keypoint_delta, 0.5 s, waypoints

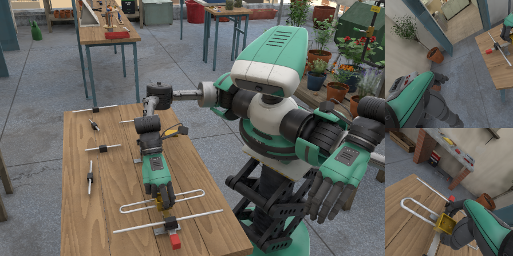R -66 665 723, 1 100 0, 31 0 -95, 39, tips 15 19 124, 30 72 125, 11 73 125, -10 43 56, -22 42 51. L 305 494 545, 0 100 0, 75 0 66, 96, tips 15 12 123, 21 -106 124, 4 -106 125, -13 -107 122, -28 -104 102. Base. Camera 758, 1 51 86, 100 -3 0

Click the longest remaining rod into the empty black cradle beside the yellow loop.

R492432514500500504502500495t500500500i494502500m495502500r500498510l501497509 L500500500 B500500500
